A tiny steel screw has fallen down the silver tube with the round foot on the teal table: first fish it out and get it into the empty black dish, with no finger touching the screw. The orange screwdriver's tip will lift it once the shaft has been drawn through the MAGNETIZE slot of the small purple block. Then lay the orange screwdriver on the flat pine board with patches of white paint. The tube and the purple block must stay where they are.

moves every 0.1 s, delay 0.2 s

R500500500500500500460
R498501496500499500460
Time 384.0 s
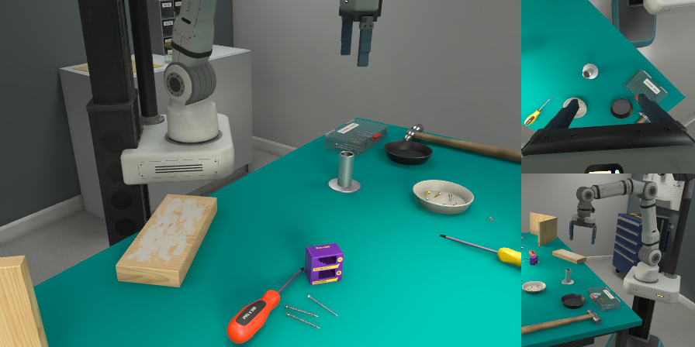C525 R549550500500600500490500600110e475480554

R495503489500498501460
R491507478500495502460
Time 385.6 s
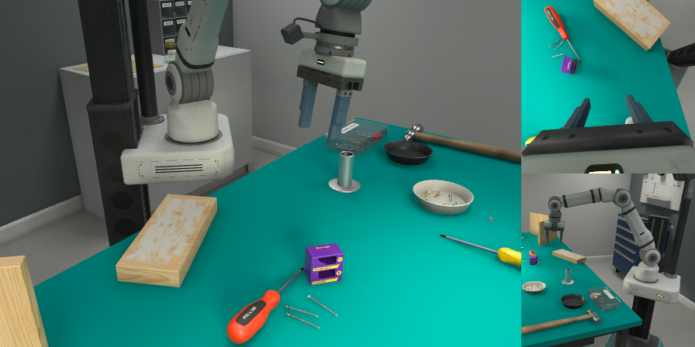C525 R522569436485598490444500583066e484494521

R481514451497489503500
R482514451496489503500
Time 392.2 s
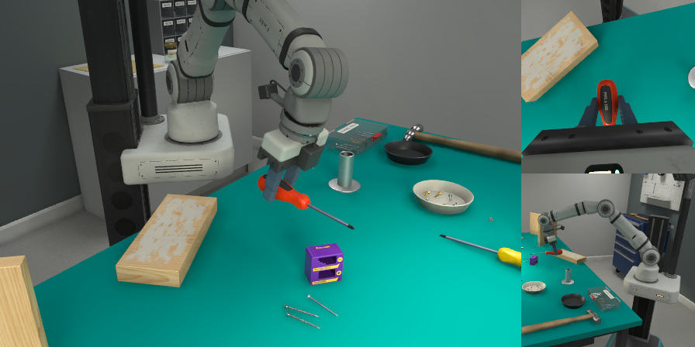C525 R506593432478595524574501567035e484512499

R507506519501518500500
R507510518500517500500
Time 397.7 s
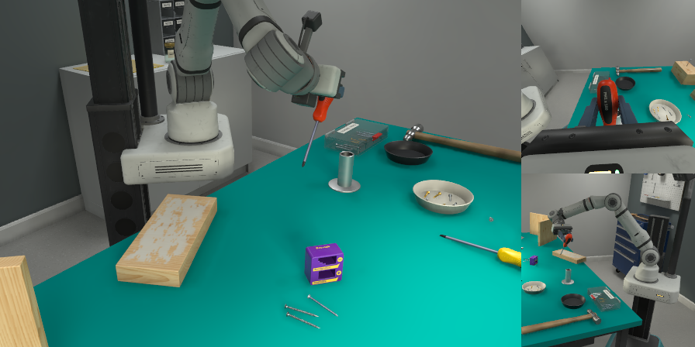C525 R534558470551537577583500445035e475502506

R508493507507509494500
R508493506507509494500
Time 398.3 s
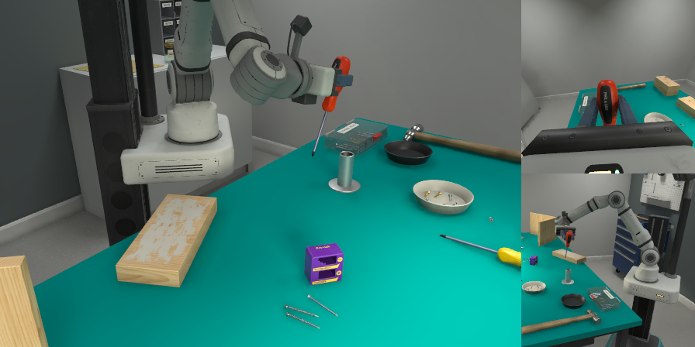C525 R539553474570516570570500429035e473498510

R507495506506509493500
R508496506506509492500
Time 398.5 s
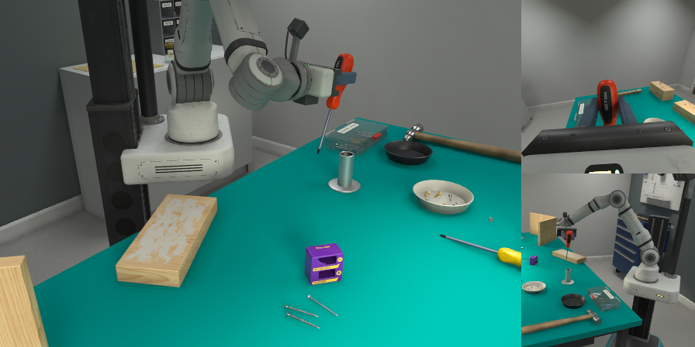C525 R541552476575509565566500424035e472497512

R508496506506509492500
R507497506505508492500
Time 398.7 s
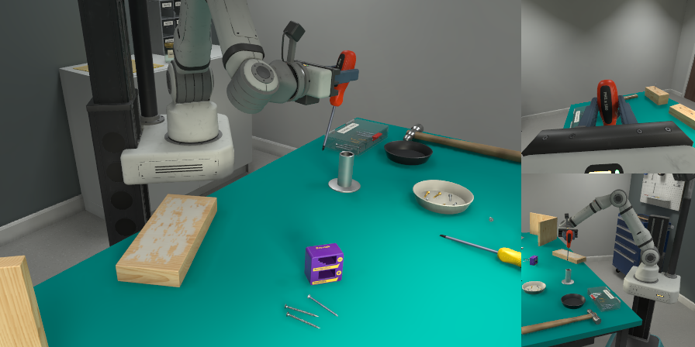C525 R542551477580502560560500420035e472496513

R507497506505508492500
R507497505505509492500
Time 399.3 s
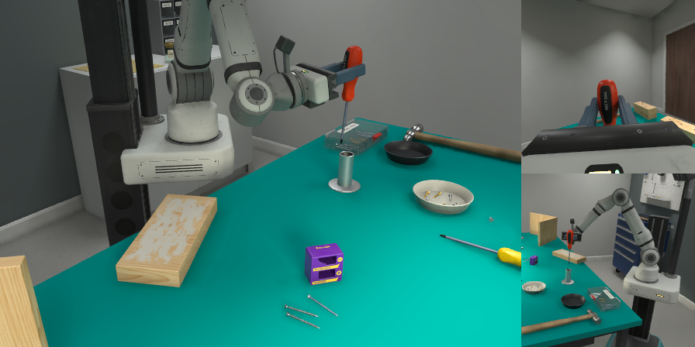C525 R547549480589481542543500410035e473494516

R501500501500501499500
hold
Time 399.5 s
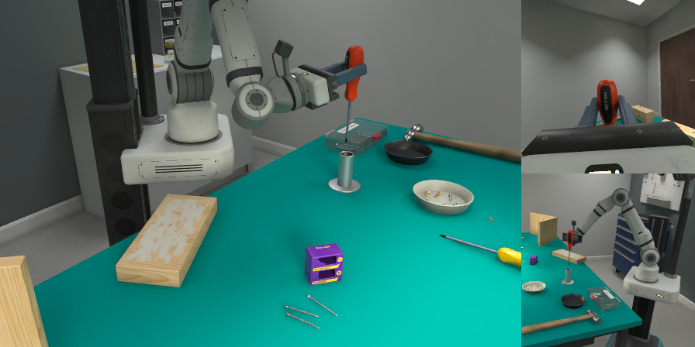C525 R548549481589476539540500408035e474494516

hold
R499506499
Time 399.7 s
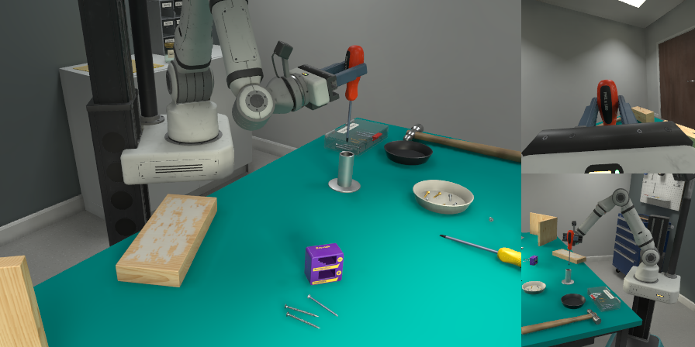C525 R548549481589475538539500408035e474494516

R498514498501500500500
R498518498
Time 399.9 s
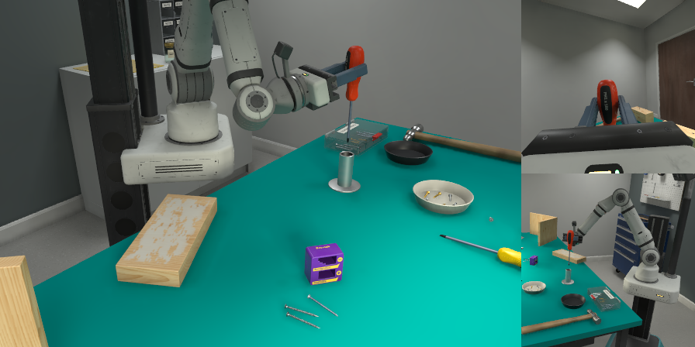C525 R548549481589475538539500408035e474494516

R498520498
R498526499
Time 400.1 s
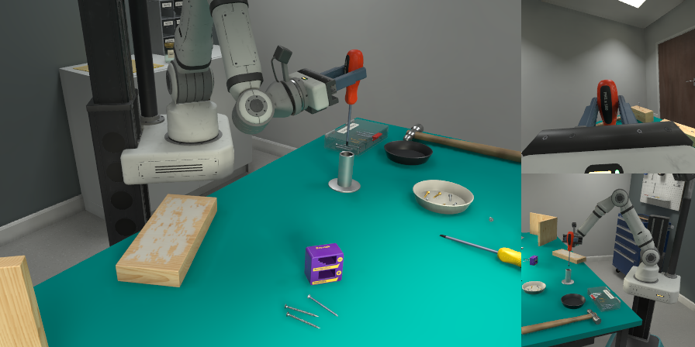C525 R548552481589475538539500408035e474495514

R498533499
R499532499
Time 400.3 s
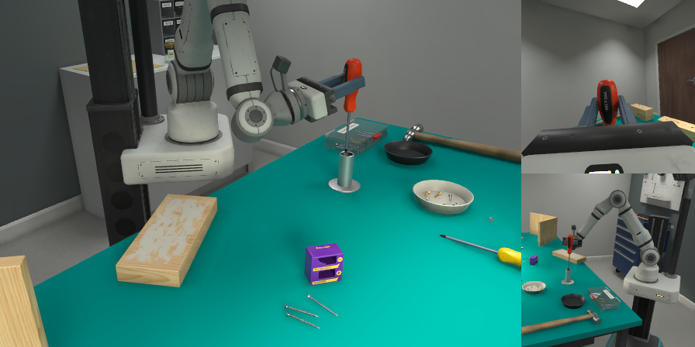C525 R548555481589475537539501408035e475498512

R499527500
R500519501
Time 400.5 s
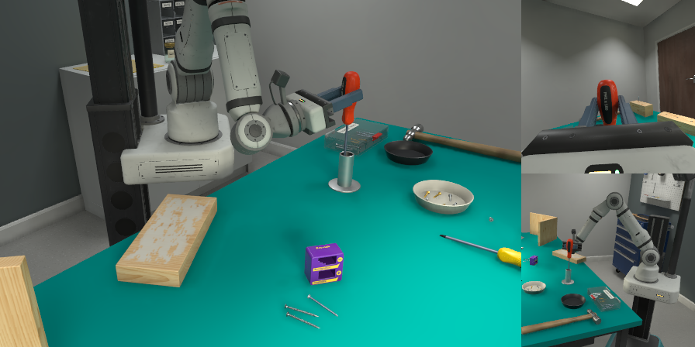C525 R547563480589475537539501408035e477501507

R501511501
R503504502
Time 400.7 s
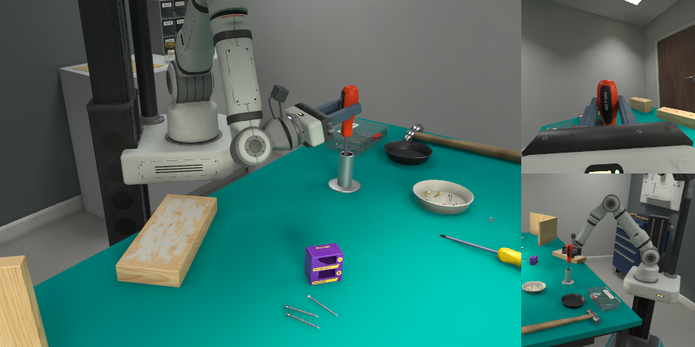C525 R547569480589475537539501408035e478505504

R505501502
R504498502500500499500
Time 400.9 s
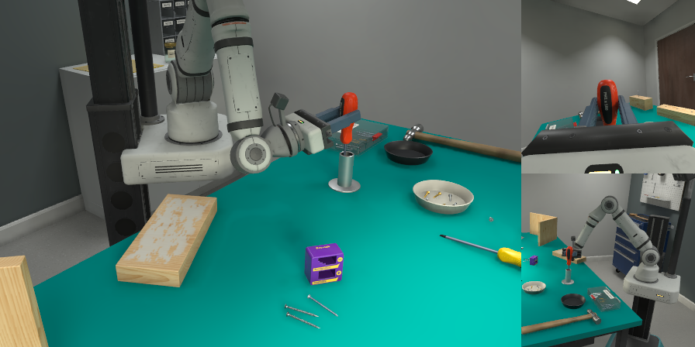C525 R547572480589475537539501408035e479507502

R502494501
R500488500
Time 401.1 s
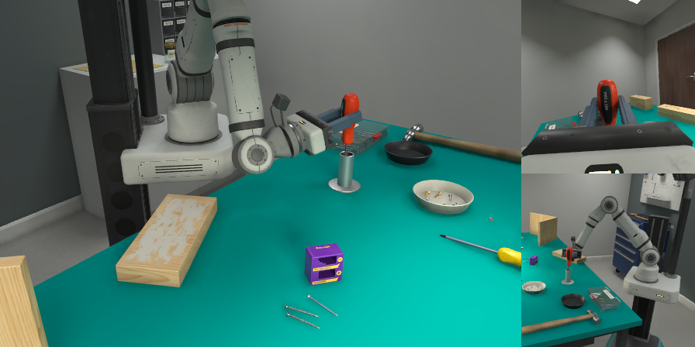C525 R548572481589475538539501408035e479507502

R499482500
R499475499
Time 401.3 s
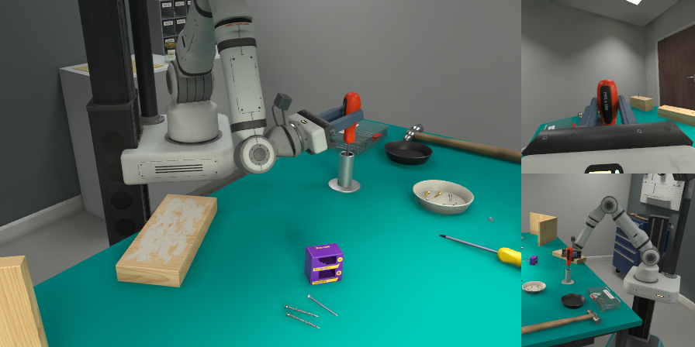C525 R549571481589474538539500408035e480506503

R499470500
R499468500
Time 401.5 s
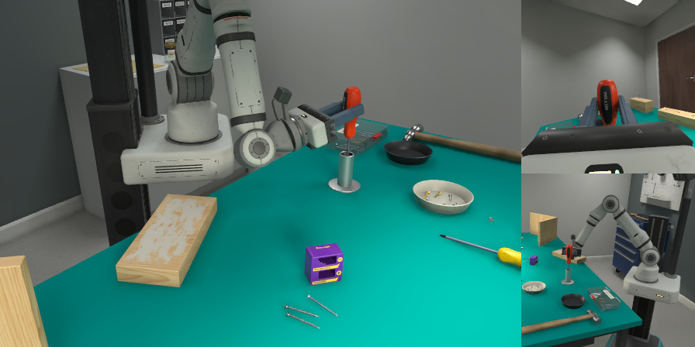C525 R549568481589474538539500408035e479504505

R500468500
R500473500
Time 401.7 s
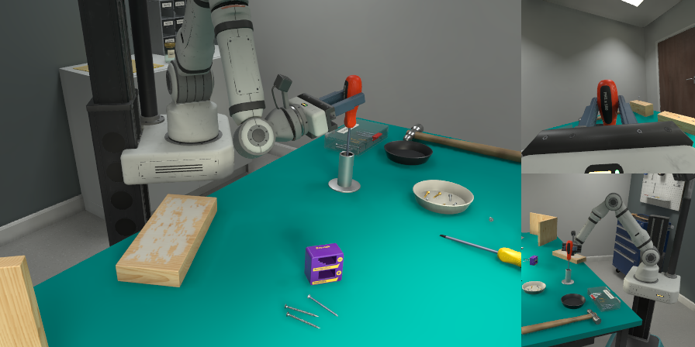C525 R548561481589474538539500408035e477501508

R500479500
R500489500
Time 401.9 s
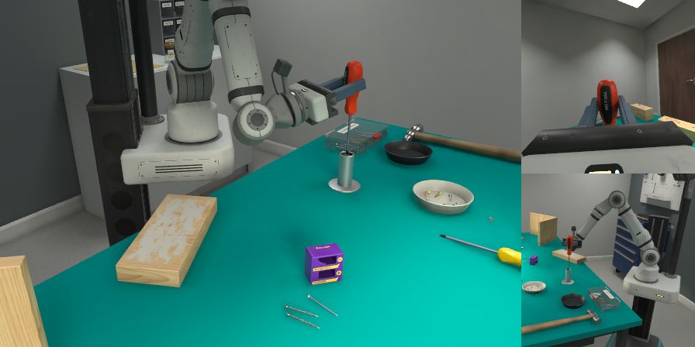C525 R548554481589474538539500408035e475497513

R500496500
hold
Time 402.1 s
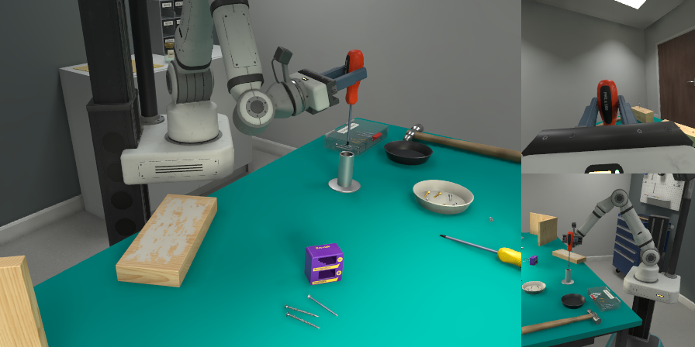C525 R548551481589474538539500408035e474495515

hold
R503500505499499502500
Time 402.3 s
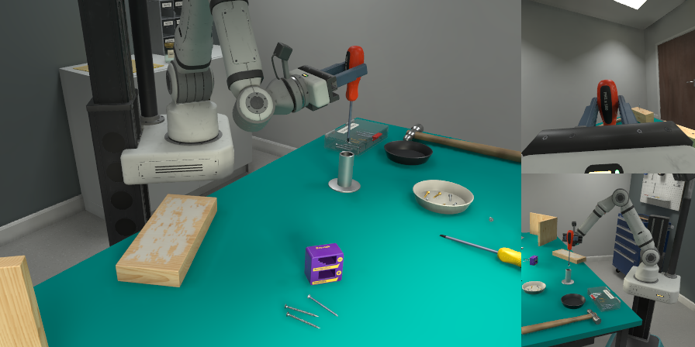C525 R548549481589474538539500408035e474494516

R507501511497497505500
R511502521495495508500
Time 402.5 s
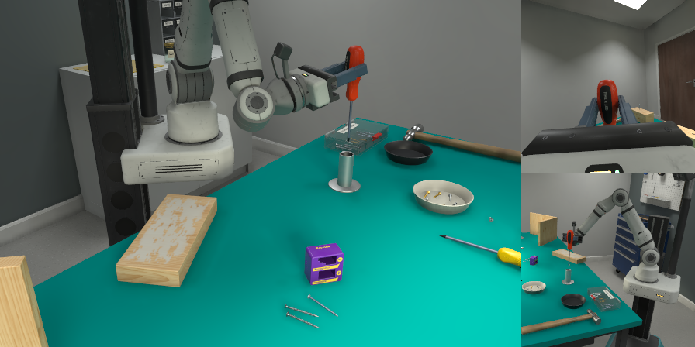C525 R548549481589475538539500408035e474494516

R515503529493494510500
R518504534490493511500
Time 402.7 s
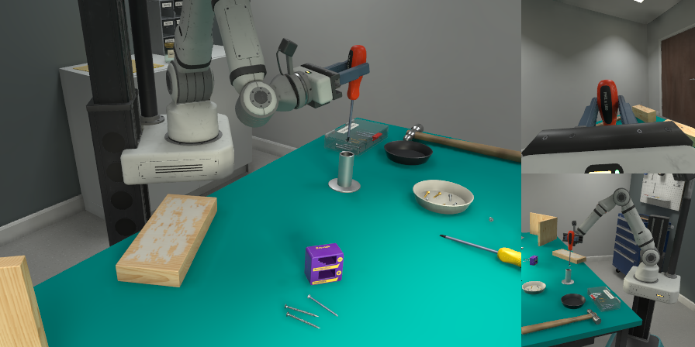C525 R550549484589480541542500409035e474493518

R519505536488492511500
R519506536487492509500
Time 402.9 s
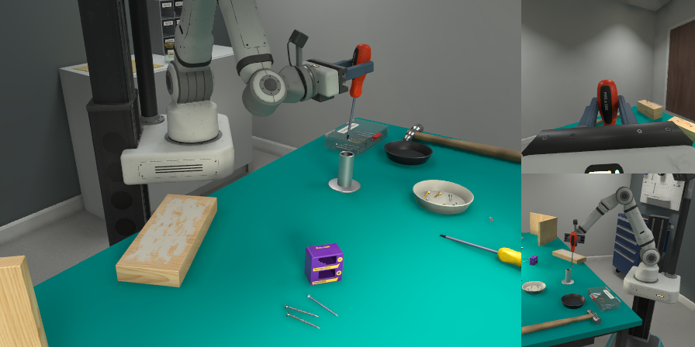C525 R554550491588489546546498411035e475491522

R518508535486492507500
R518509534485491506500
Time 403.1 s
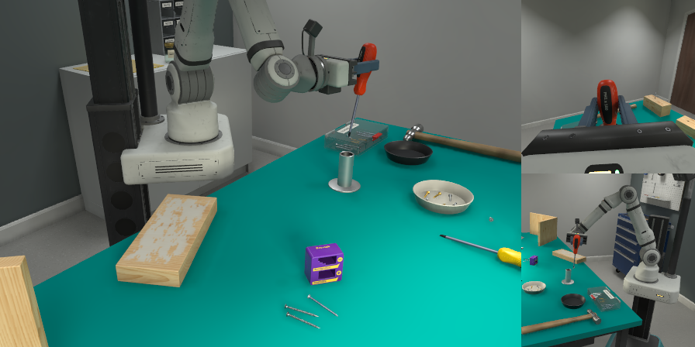C525 R558551499586501552552494415035e476489527

R517509533485491504500
R517510533484491502500
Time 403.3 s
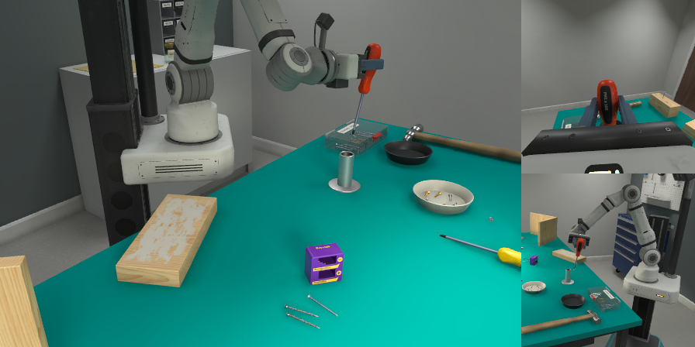C525 R563553506582511556557488419035e476487532

R516511532484491500500
R516511531485491498500
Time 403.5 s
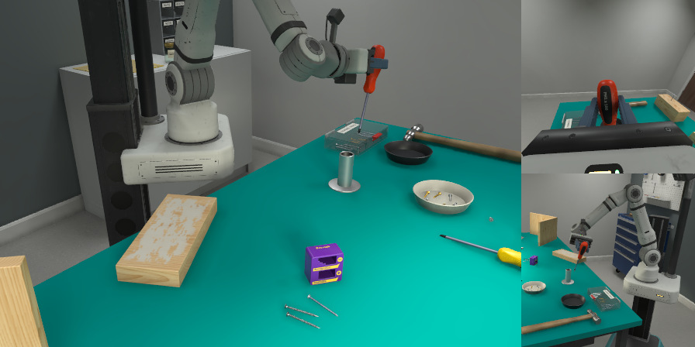C525 R567555514577520560563480425035e478486535

R516511530485491497500
R516512529485491495500
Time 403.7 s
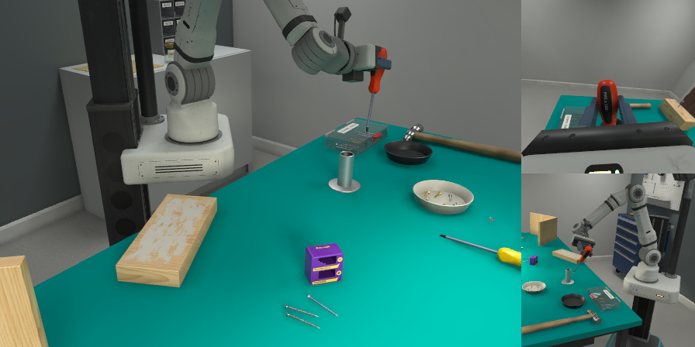C525 R569557519574526562567474431035e479485538

R516512529486491494500
R515513528487490493500
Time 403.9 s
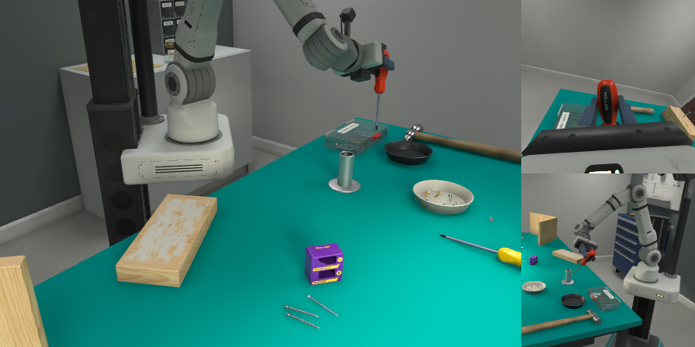C525 R574560527570533564572462441035e481485541

R514514527488490492500
R514519525489490491500
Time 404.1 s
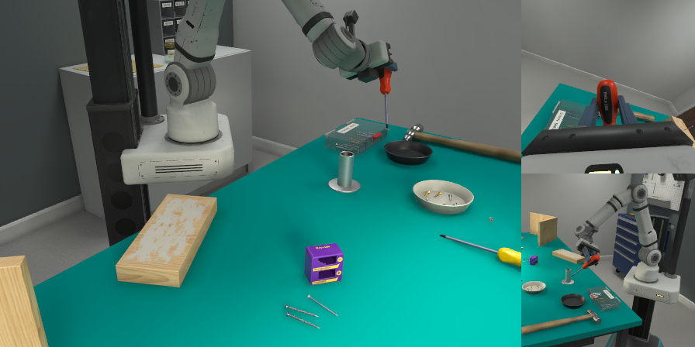C525 R578563533567536565574453451035e483485542

R513524524490491491500
R511530520492492492500
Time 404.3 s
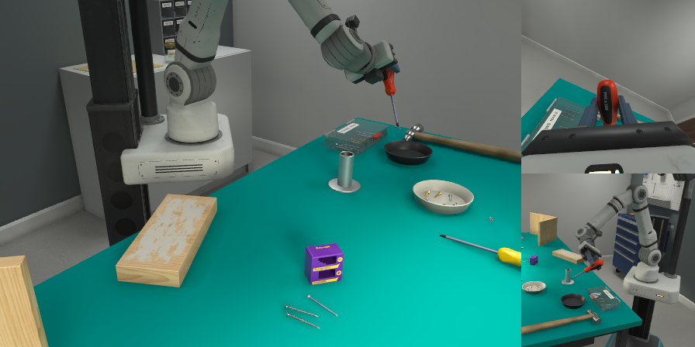C525 R581567539564538567574445461035e486486543

R508533516494494494500
R505527510497496496500
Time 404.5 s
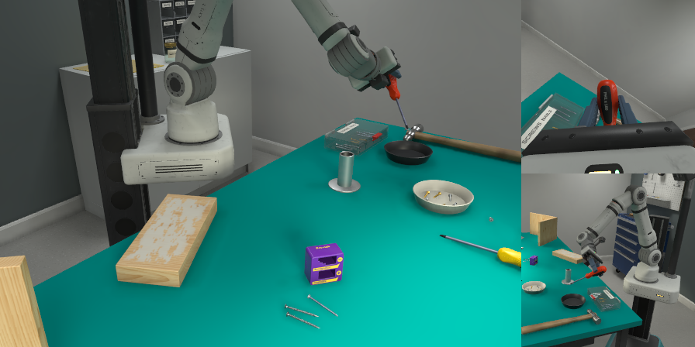C525 R584573544562539568572437471035e490487543

R503519505498498497500
R501509502
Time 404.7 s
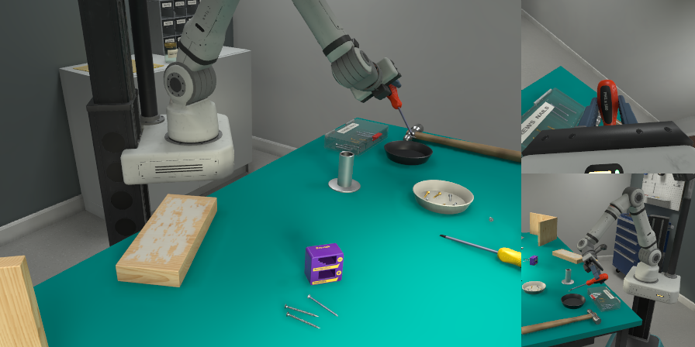C525 R585580547560539570571433476035e495490542

hold
hold
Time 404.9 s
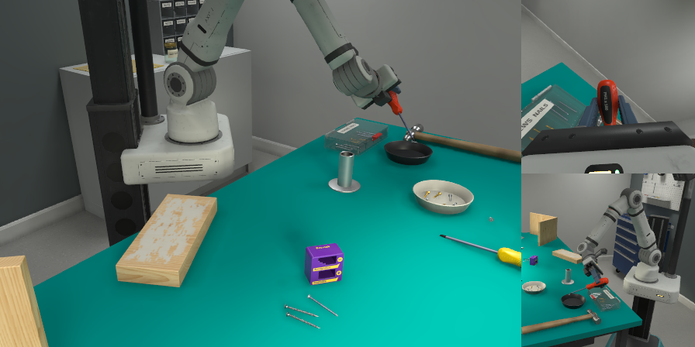C525 R586583548560539570570432478035e498492541

hold
hold
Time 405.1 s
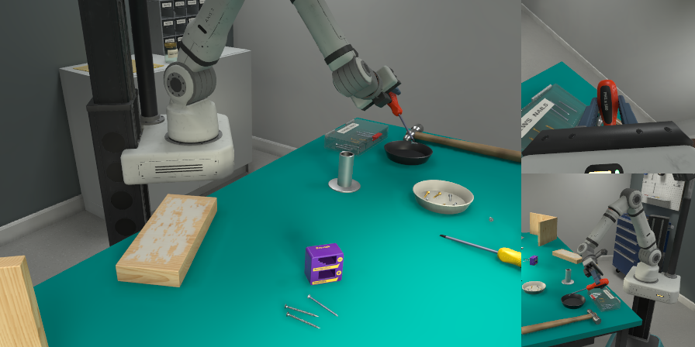C525 R586583548560539570570432478035e498492541

R499500499
R499501496
R502506488
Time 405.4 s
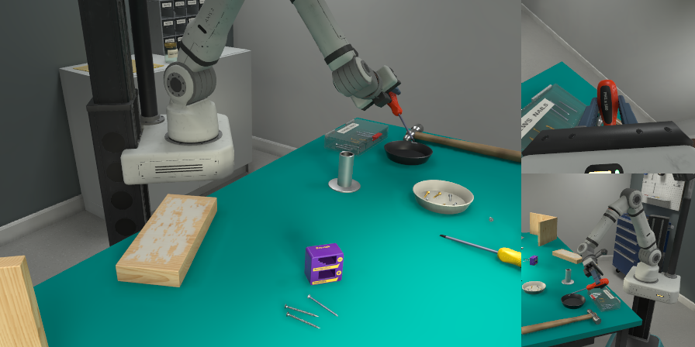C525 R586583548560539570570432478035e498492541

R506512479
R509518470
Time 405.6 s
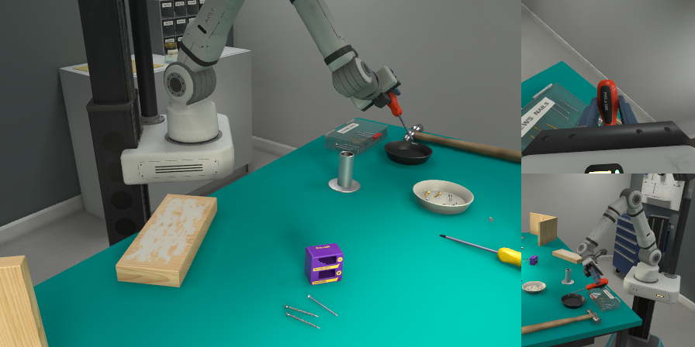C525 R586584547560539570570432478035e498492540

R509518467
R506505478
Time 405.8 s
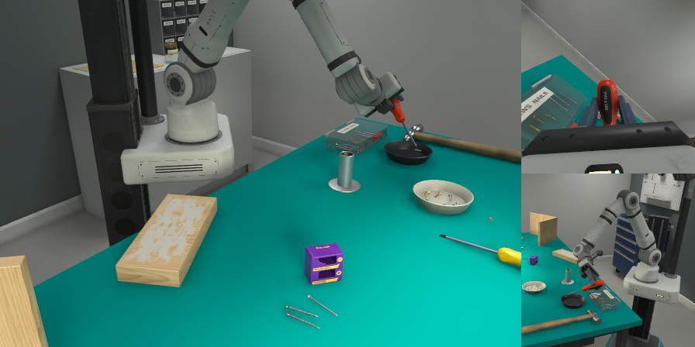C525 R587587541560539570570432478035e500494537

R502489492
R499477500
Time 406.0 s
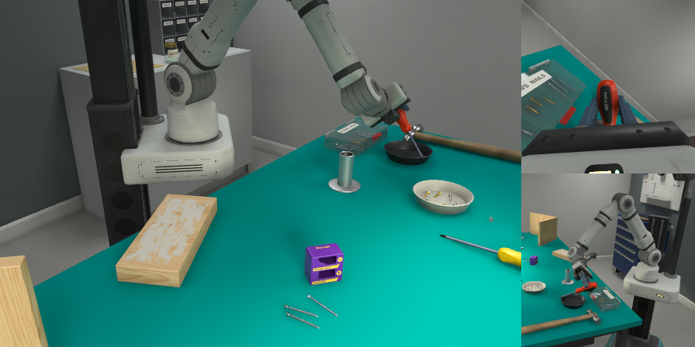C525 R589591534560539570570432478035e504499532

R499475501
R500483500
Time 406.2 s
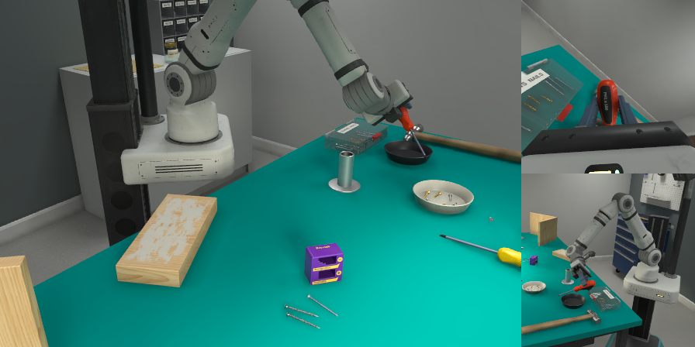C525 R589587534560539570570432478035e503498531

hold
hold
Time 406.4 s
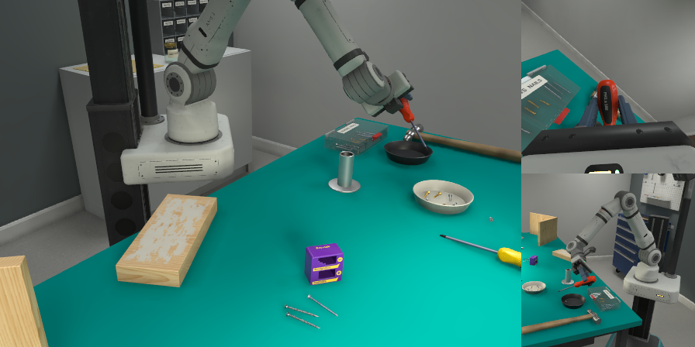C525 R589582534560539570570432478035e501496533

R500500500
R499500500
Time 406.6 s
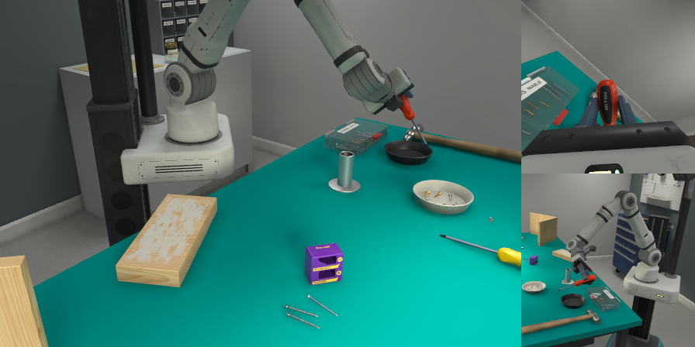C525 R589582534560539570570432478035e500495534

R494500495499500501500
R486500489498500502500
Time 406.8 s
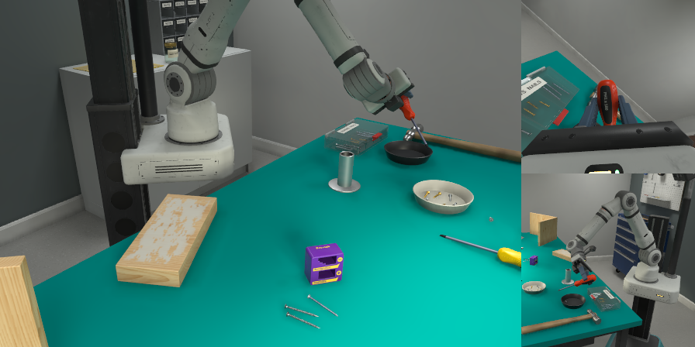C525 R589582534560539570570432478035e500495534

R475499481496499504500
R466499474495500505500
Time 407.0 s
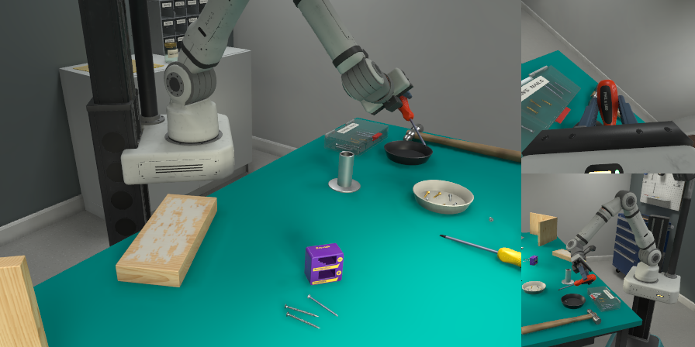C525 R587582532560540569570432478035e499495534

R459500469494500506500
R456502467494500507500
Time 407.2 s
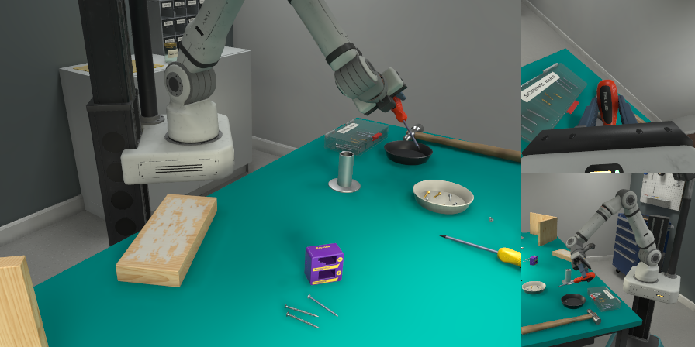C525 R583582529559543569572433480035e496494533

R456502466494500508500
R456503466494500508500
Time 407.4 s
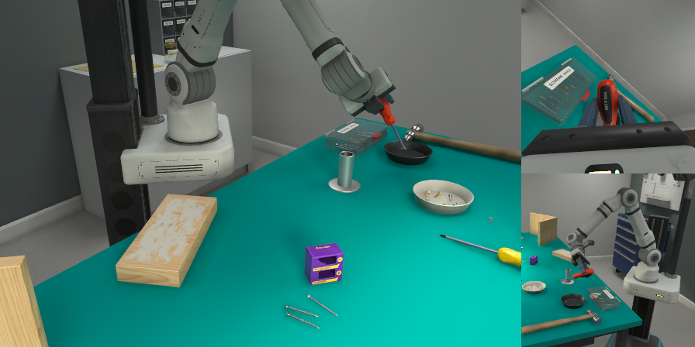C525 R572582521557550566575437483035e491492532

R455504467494500508500
R455505466494501508500
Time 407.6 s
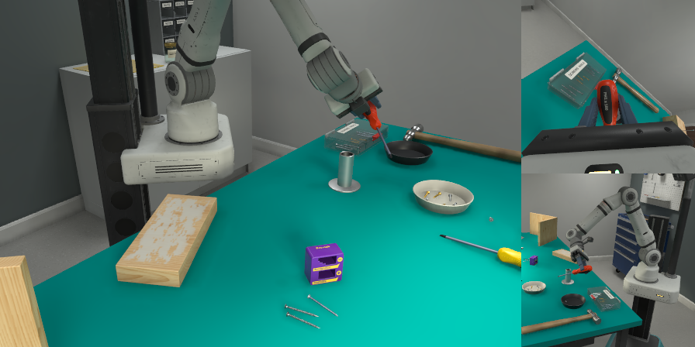C525 R565582516554554564578439485035e487490531

R455506466494501509500
R455506466494501509500
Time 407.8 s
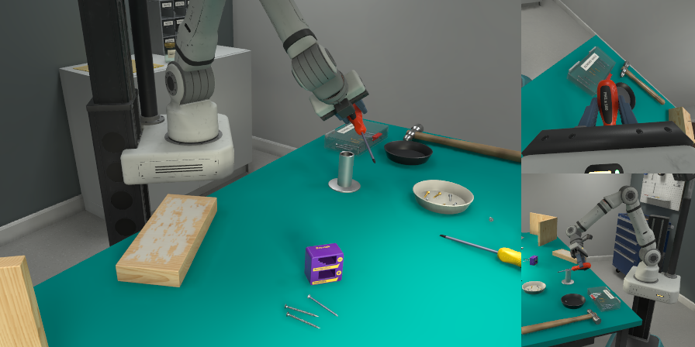C525 R552583507551561561582444487035e482489530

R456506466494501509500
R455506466494501509500
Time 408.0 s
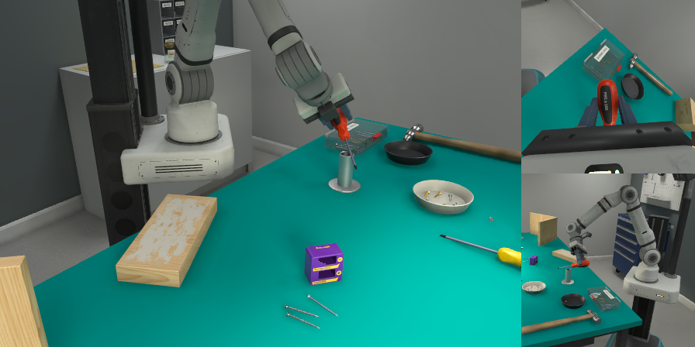C525 R542585500547567558586449489035e478489529

R455507466495501509500
R455507465495501509500
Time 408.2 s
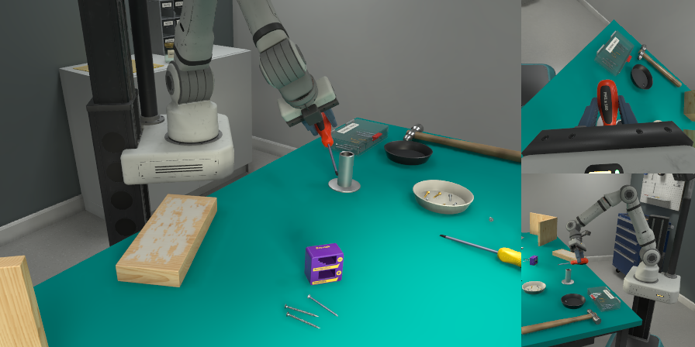C525 R533586492543572554588455490035e475488527

R455507465495501509500
R455506466495502509500
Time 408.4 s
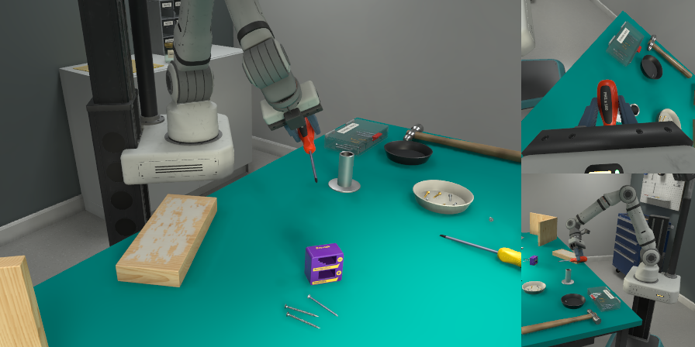C525 R523587485539576551591460490035e472489525

R455506466495502510500
R455506466495502510500
